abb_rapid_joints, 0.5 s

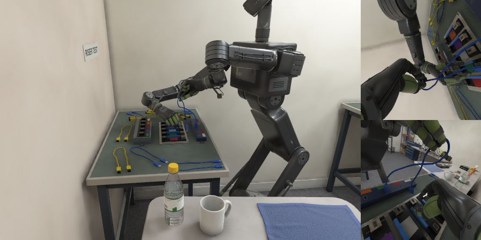R joints 45 26 -43 62 102 -103 -75, 413 -143 57, -44 17 -88, -25 92 30, 17, tips 15 25 124, 15 69 126, 6 44 74, -10 40 66, -22 39 60. L joints 100 -9 -116 120 -163 86 -130, 390 -139 213, 86 14 -48, -19 98 -4, 0, tips 15 -39 125, 24 -50 125, 7 -52 126, -10 -43 56, -22 -41 51. Torso joints 456. Base. Camera 832 1007 553, -33 -87 -35, -93 36 -1
T_ROB_R: MoveAbsJ [44.6,26.5,-42.8,62.2,101.8,-103.0,-75.3], vmax, fine, tool0;
T_ROB_R: g_MoveTo 16.6;
T_ROB_R: Set_thumb [14.8,25.0,124.3];
T_ROB_R: Set_index [14.9,69.2,125.8];
T_ROB_R: Set_middle [6.0,43.9,74.4];
T_ROB_R: Set_ring [-9.5,39.8,66.4];
T_ROB_R: Set_little [-21.6,38.7,59.5];
T_ROB_L: MoveAbsJ [100.1,-8.7,-116.2,120.0,-163.5,85.9,-130.5], vmax, fine, tool0;
T_ROB_L: g_MoveTo 0.0;
T_ROB_L: Set_thumb [14.7,-39.1,124.8];
T_ROB_L: Set_index [23.9,-49.8,125.4];
T_ROB_L: Set_middle [6.7,-51.5,125.8];
T_ROB_L: Set_ring [-10.4,-42.5,55.9];
T_ROB_L: Set_little [-21.8,-41.4,51.0];
Set_torso [456.4];
Set_base [0.0,0.0,0.0];

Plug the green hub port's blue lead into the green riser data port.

T_ROB_R: MoveAbsJ [41.2,28.8,-44.3,73.6,102.6,-98.7,-69.0], vmax, fine, tool0;
T_ROB_R: g_MoveTo 16.7;
T_ROB_R: Set_thumb [14.8,25.1,124.3];
T_ROB_R: Set_index [15.4,69.6,125.8];
T_ROB_R: Set_middle [5.8,43.9,74.2];
T_ROB_R: Set_ring [-9.5,39.8,66.5];
T_ROB_R: Set_little [-21.4,38.7,59.6];
T_ROB_L: MoveAbsJ [100.1,-8.7,-116.1,120.0,-163.4,85.9,-130.5], vmax, fine, tool0;
T_ROB_L: Set_thumb [16.0,-52.9,120.2];
T_ROB_L: Set_index [21.6,-43.9,123.5];
T_ROB_L: Set_middle [6.0,-45.1,122.6];
T_ROB_L: Set_ring [-10.6,-42.6,55.6];
T_ROB_L: Set_little [-21.1,-40.5,51.8];
Set_base [0.0,-0.1,0.0];
